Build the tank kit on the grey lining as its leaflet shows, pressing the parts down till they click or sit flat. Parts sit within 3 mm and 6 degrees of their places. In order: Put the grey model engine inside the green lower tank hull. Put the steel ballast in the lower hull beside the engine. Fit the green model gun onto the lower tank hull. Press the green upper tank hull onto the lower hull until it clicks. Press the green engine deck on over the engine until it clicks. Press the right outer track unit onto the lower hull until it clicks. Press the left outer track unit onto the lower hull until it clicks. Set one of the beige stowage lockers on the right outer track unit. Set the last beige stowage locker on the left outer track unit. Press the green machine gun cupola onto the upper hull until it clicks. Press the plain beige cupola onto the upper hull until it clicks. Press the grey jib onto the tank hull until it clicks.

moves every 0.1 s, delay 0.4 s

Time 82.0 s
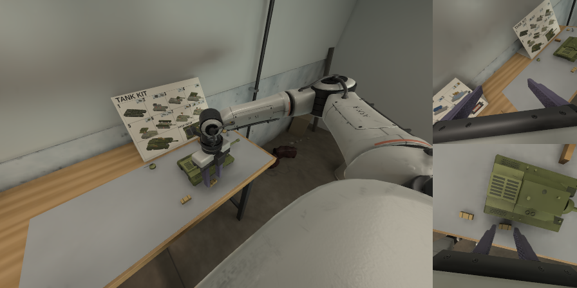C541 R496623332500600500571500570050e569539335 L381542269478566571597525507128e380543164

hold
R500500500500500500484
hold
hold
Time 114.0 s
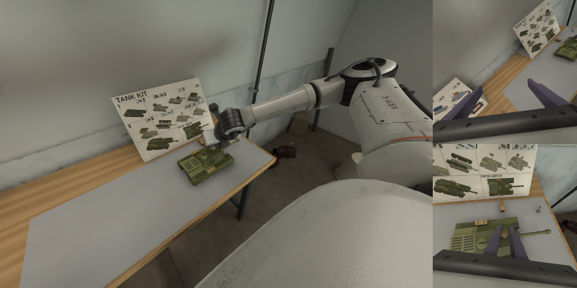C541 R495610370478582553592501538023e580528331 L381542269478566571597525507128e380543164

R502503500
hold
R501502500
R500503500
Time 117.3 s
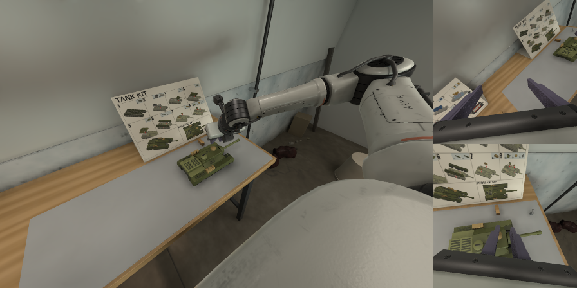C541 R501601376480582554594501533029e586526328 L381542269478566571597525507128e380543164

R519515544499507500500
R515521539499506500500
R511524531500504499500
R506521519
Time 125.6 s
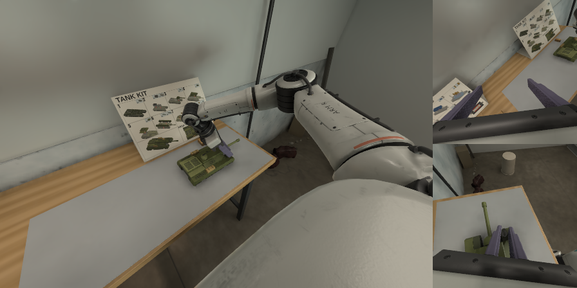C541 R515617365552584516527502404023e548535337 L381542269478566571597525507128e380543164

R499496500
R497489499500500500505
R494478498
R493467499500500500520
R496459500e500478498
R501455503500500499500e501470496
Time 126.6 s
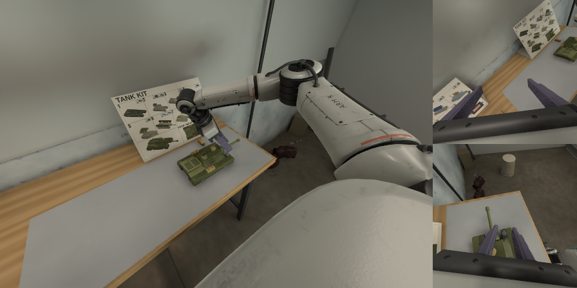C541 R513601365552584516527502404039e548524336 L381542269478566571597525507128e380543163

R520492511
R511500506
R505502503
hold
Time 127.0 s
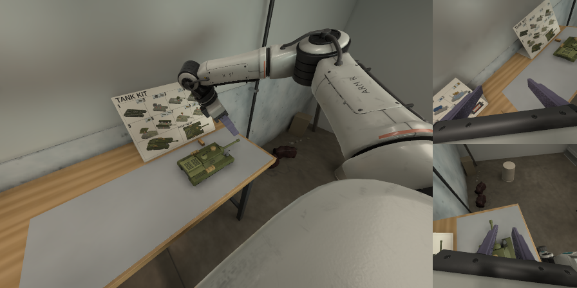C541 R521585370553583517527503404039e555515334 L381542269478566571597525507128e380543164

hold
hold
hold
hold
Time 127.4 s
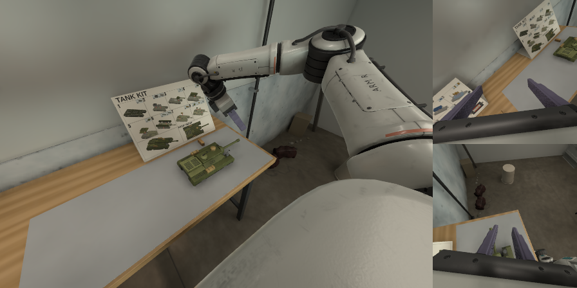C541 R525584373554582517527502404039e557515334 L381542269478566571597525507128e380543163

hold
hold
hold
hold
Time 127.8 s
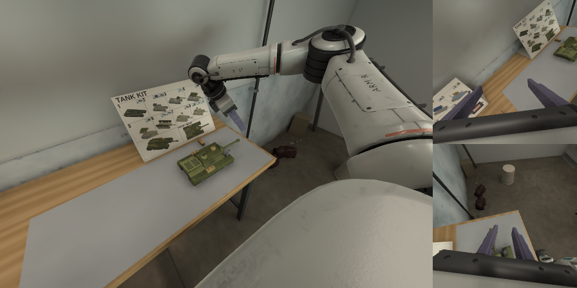C541 R525584373554582517527502404039e557515334 L381542269478566571597525507128e380543163

hold
hold
hold
hold
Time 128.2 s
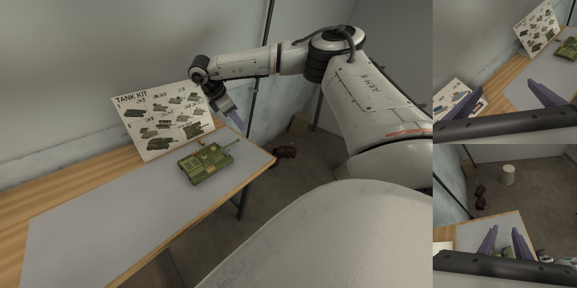C541 R525584373554582517527502404039e557515334 L381542269478566571597525507128e380543163

done
